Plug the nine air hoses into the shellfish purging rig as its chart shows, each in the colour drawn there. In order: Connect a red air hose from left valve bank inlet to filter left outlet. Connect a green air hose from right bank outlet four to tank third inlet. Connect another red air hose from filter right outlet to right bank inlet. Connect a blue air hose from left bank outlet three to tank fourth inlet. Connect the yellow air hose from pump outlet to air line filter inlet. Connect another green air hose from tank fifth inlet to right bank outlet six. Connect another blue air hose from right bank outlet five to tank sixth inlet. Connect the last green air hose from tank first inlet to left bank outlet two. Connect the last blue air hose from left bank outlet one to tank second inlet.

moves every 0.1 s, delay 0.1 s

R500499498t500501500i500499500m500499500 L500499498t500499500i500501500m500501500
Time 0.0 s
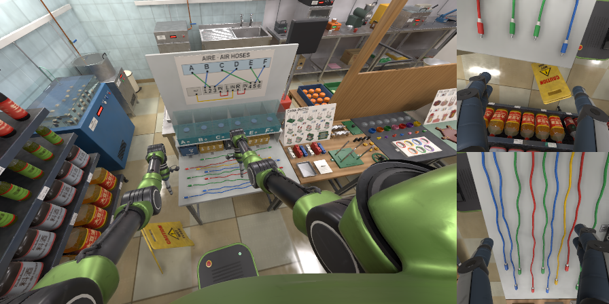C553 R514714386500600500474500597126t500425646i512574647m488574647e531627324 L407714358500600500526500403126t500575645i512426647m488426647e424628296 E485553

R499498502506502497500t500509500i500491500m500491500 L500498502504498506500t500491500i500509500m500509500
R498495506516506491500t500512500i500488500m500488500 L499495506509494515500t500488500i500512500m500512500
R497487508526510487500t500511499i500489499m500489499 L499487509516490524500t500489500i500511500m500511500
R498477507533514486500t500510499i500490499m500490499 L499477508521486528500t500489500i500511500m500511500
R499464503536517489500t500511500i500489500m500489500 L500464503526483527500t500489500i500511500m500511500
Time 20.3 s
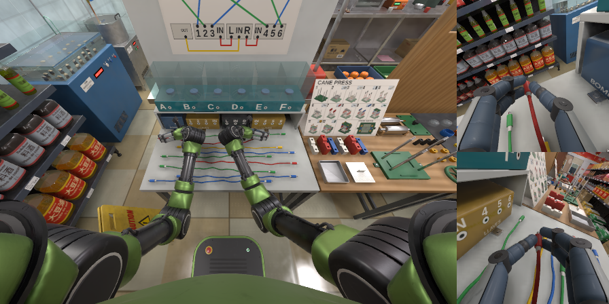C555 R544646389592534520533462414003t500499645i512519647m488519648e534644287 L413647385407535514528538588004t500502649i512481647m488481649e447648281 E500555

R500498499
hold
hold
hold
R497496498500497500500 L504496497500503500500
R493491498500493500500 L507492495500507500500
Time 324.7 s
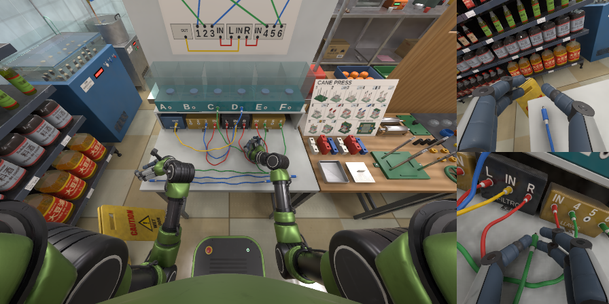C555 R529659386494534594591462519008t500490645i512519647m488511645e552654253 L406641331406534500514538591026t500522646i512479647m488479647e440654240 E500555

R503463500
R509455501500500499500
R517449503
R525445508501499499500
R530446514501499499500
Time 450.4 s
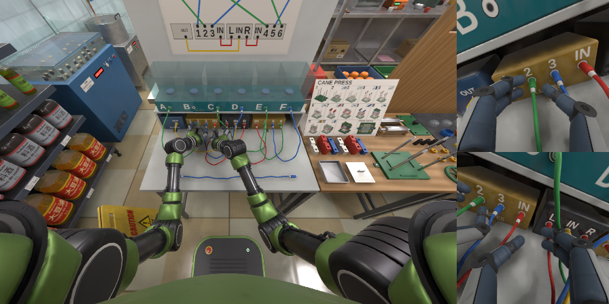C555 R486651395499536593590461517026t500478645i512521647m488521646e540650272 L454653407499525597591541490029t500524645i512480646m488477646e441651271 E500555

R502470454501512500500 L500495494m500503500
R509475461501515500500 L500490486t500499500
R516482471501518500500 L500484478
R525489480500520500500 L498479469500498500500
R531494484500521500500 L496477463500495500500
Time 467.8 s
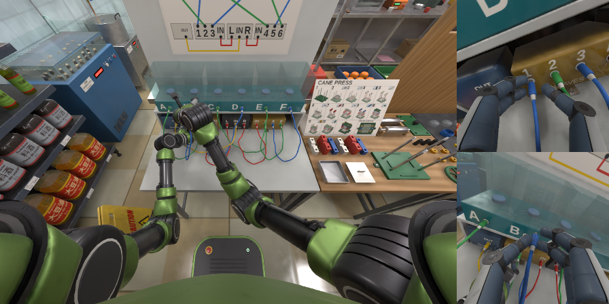C555 R455604393496534594590460518008t500491646i512520647m488511645e515634293 L444653408499530595591540488022t500522645i512484647m488483646e439650274 E500555

L500504491513501501500t500499501
L500502494t500498501
hold
Lt500498500
hold
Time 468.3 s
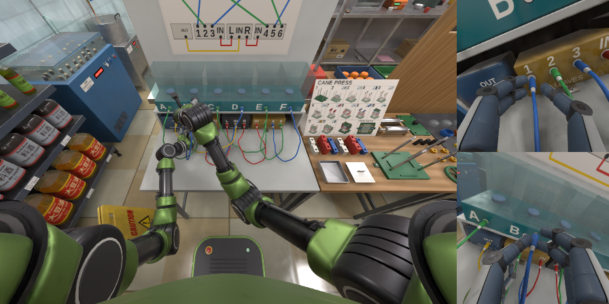C555 R455604393496534594590460518008t500491646i512520647m488511645e515634293 L443654406500515599591542493020t500520646i512484647m488484646e439652267 E500555

Lt500499500
Lt500499500
Lt500499500
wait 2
Lt500487498i500497500m500515496
hold
L501499499501500500500t500490498
Lt500490497m500511495
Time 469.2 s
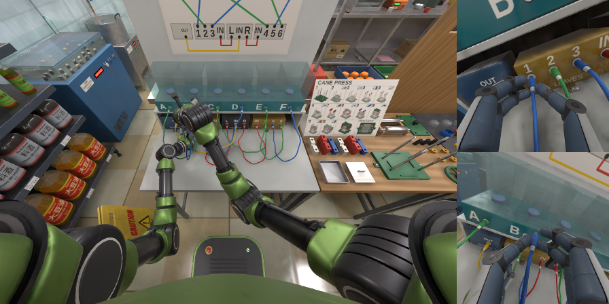C555 R455604393496534594590460518008t500491646i512520647m488511645e515634293 L443655405501515599591542493007t500510645i512482647m488492645e439652267 E500555

Lt500488496m500518492
Lm500520489
hold
hold
hold
L502496501495498500500
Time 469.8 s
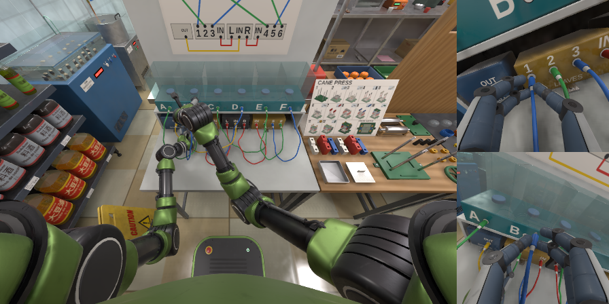C555 R455604393496534594590460518008t500491646i512520647m488511645e515634293 L443655405501514599591542493006t500509646i512481647m488492645e439652267 E500555

L502495502491497499500
L502494503492497495500
L501496505495499491500
L501498509499500496500
L501499514500500504500
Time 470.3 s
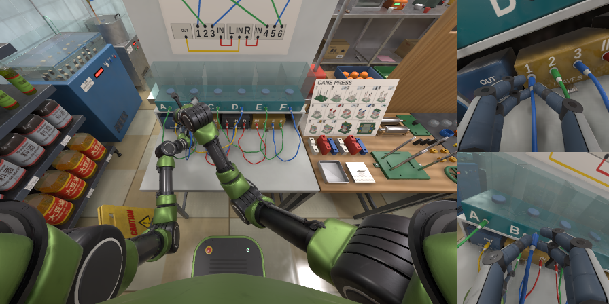C555 R455604394496534594590460518008t500491646i512520647m488511645e515634293 L443654406499523597593537493005t500509646i512481647m488492645e439652269 E500555

L500500521501500508500m500510496
L500499527m500516492
L499499527m500521489
L498499521501499501500
L498499512t500492498
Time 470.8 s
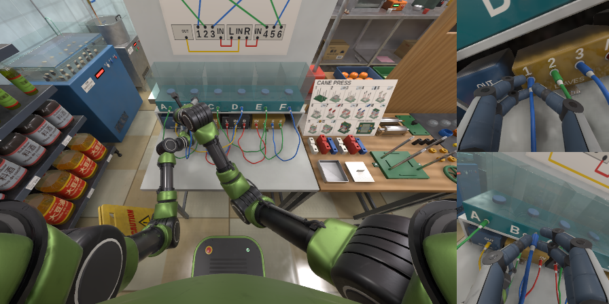C554 R455604394496533594590460518008t500491646i512520647m488511645e515634295 L443654410498524597591541492005t500507644i512481647m488490644e439651275 E500555

L499499503
L499499497
L500499493
L500498493
hold
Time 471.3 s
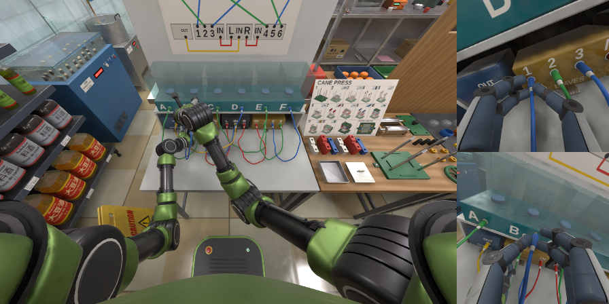C555 R455604394496534594590460518008t500491646i512520647m488511645e515634293 L443654407498523597591541492005t500508645i512481647m488491645e439651270 E500555

R501498497
hold
hold
Lt500490497m500519490
hold
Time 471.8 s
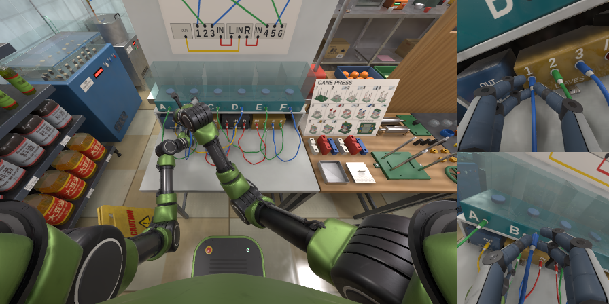C555 R455604393496534594590460518008t500491646i512520647m488511645e515634293 L443653406498523597591541493006t500509646i512481647m488492645e439652269 E500555

L502500497t500504499i500505500m500495501
L502500500t500516498i500498500m500484502
L501500502t500517497m500482501
L501499503t500516498m500488501
L501499501m500498500
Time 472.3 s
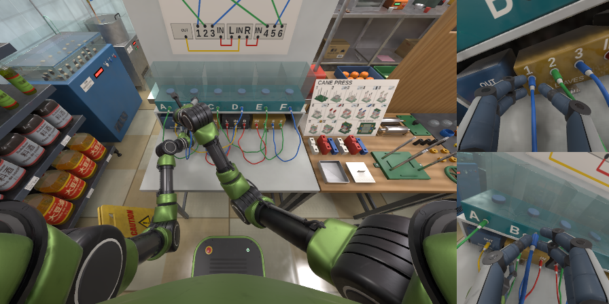C555 R455604393496534594590460518008t500491646i512520647m488511645e515634293 L443654407498523597591541493023t500520645i512481647m488481647e439652270 E500555

L501498497
L502495493
L502490485t500501501
L502485477t500499501
L501482467500499500500t500498502
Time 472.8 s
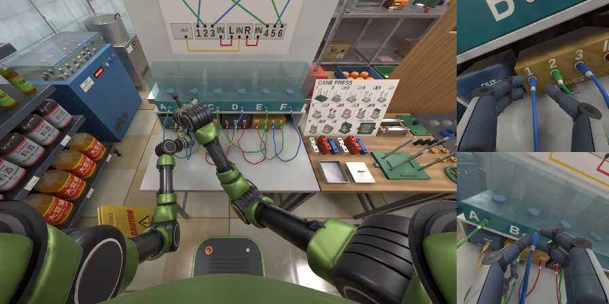C555 R455604393496534594590460518008t500491646i512520647m488511645e515634293 L443652406498523597591541493032t500528644i512479647m488478647e440652269 E500555

L500480459500498500500t500496501
L501478449499497500500t500495501
L499475443499496500500t500496500
L491470446500496500500
R501500498 L481465455500496500500
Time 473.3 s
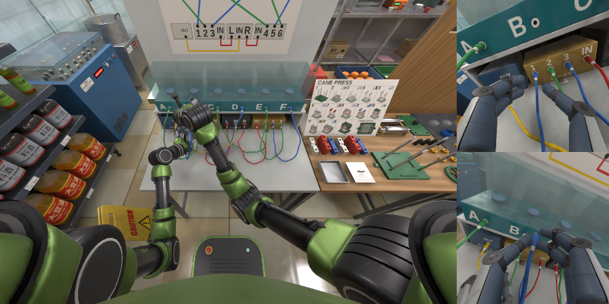C555 R455604393496534594590460518008t500491646i512520647m488511645e515634293 L443644388495524597591541495027t500523646i512479647m488479647e441654254 E500555

R499505497 L468460467499493500500
R498512496 L460457476498489499500
R496523498 L455455481497484499500
R495533503 L453454483497481499500
R494540510 L452457486496479499500
